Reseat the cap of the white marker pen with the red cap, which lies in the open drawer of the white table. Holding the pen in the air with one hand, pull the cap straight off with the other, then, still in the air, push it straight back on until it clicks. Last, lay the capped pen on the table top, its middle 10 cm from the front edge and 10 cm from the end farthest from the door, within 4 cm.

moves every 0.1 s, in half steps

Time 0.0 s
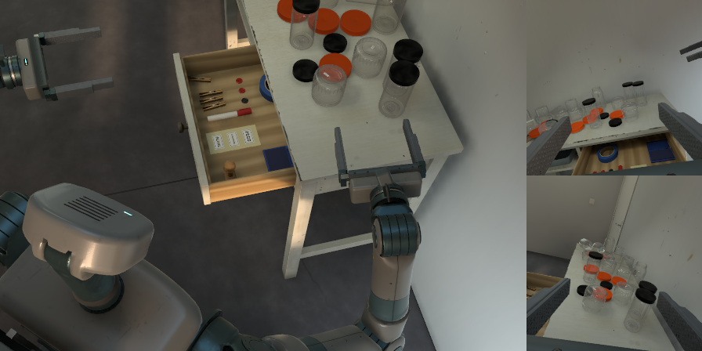C560 R566735413497519598599485506128e572802319 L425734456595508531531509405128e332797394

R500498498 L500498498500500500495
L509508504499500506500
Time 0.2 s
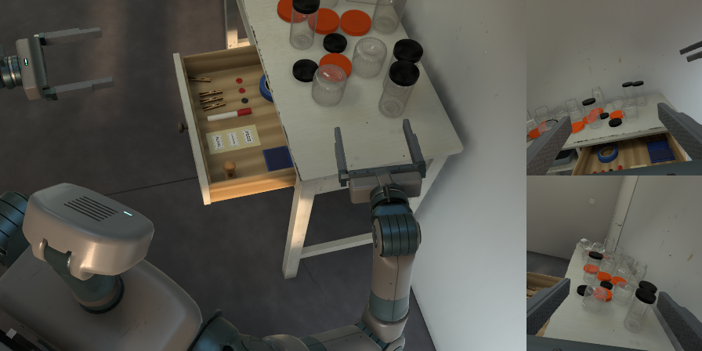C560 R566735413497519598599485506128e572802319 L425734456595508531531509405123e332797394

L524524512495500513487
L543546525492500523500
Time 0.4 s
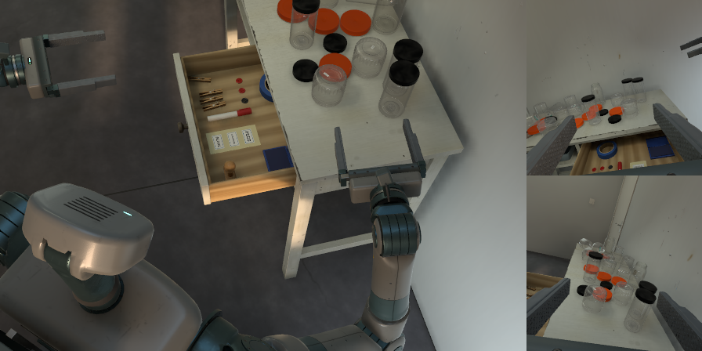C560 R566735413497519598599485505128e572802319 L427736458594512531530509405113e332795396

L563568538488500532490
L575582547486500540500
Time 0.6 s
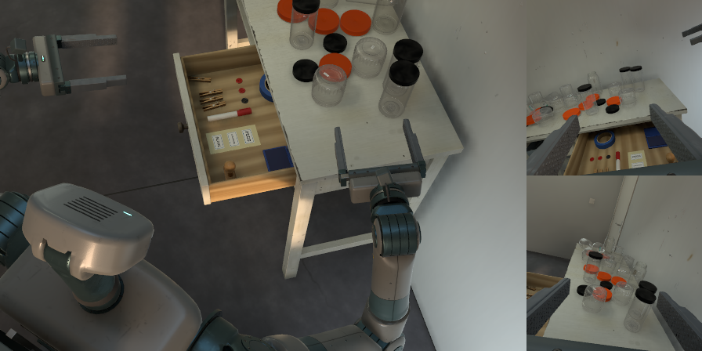C560 R566735413498519598599485505128e572802319 L433742461593522530529508405103e330791399

L582590553483500545490
R501498496 L578588552483500545500
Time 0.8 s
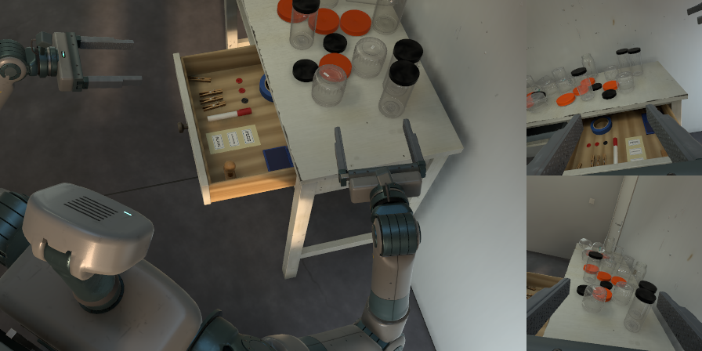C560 R566735413498519598599485505128e572802319 L440750466589535528527507404093e328783406

L571584548485498544500e516406594
L565580547486498540490e548442592
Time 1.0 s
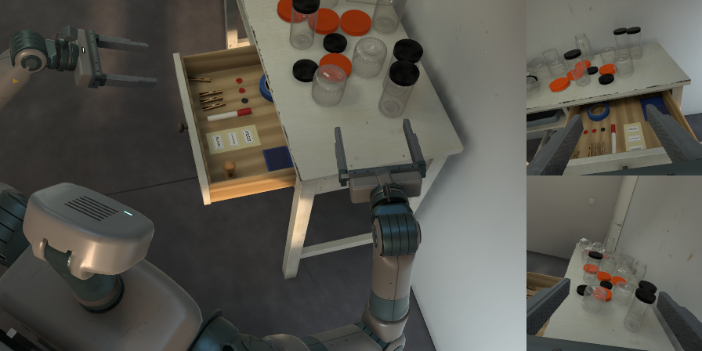C560 R566735413498519598599485505128e572802319 L446757470584547527527507404084e329774414

L565578547486498540500e584476594
L569580547486500542490e610492599
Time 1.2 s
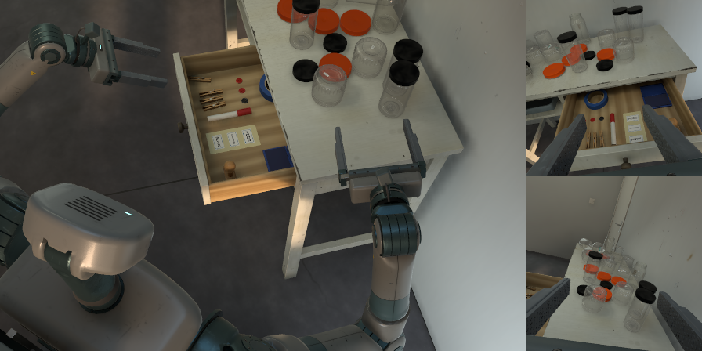C560 R566735413498519598599485505128e572802319 L451764474578557525526505404074e334771421

L575582549485500544500e629500597
L578586550485500546490e642500594
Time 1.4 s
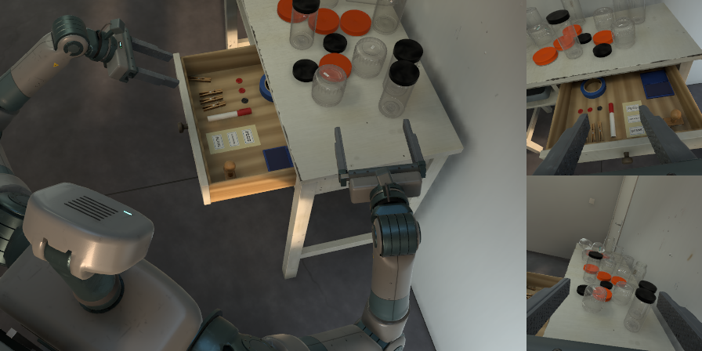C560 R566735413498519598599485505128e572802319 L457771478571568522525504403064e344771429

L578586550485500546500
L578588550484500548490
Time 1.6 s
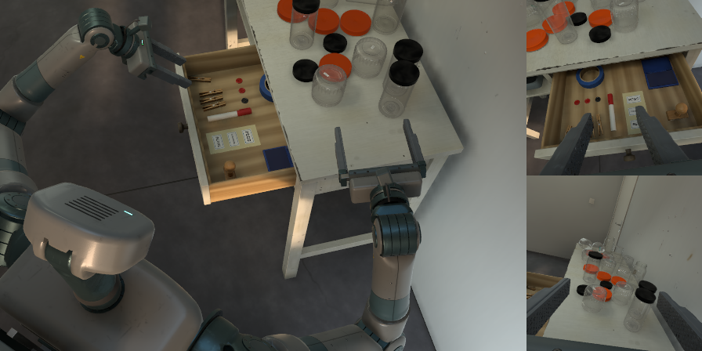C560 R566735413498519598599485505128e572802319 L464779483561577518525503403054e356772436

L573590546484500548500
L568592543484498548492
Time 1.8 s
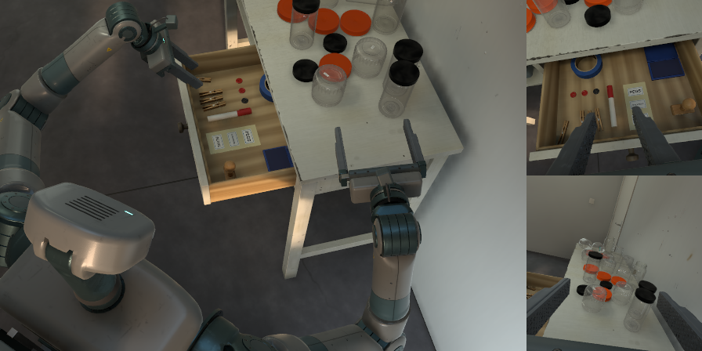C560 R566735413498519598599485505128e573802319 L470786487550586514524502403045e368771442

L559598537485498544500
L552604533488500540500
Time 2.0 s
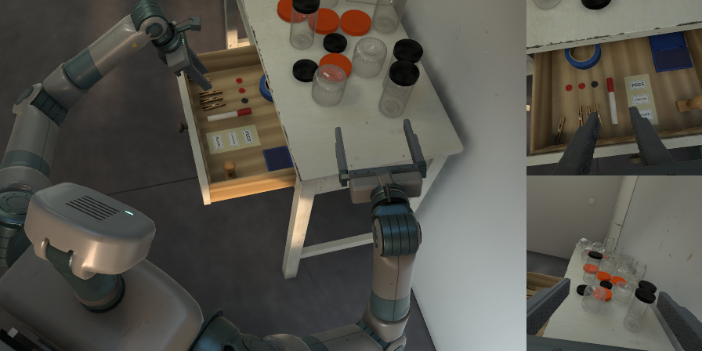C560 R567735413498519598599485505128e573802319 L475795490539592510524500403045e380769445

L547614528491500527500
L543624525
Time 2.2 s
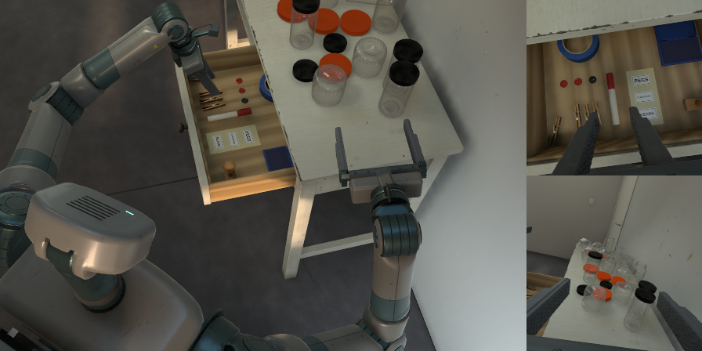C560 R567735413498519598599485505128e573802319 L479804493531595507524500403045e388769447

L537630519
L528632513e533556475
